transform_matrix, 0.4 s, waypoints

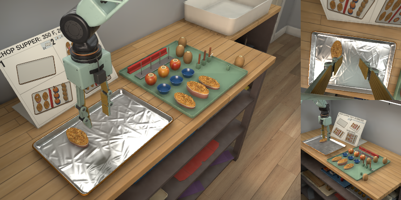R 827 466 84, 1 1 -100, 5 -100 -1, 72. Camera 211 810 728, 54 -53 -65, -71 -71 -1
matrix: 0.998 0.053 0.014 0.827 0.053 -0.999 0.010 0.466 0.014 -0.010 -1.000 0.084; gripper: 0.072

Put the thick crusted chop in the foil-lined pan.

matrix: 0.999 0.037 0.003 0.785 0.037 -0.999 0.001 0.321 0.003 -0.001 -1.000 0.092
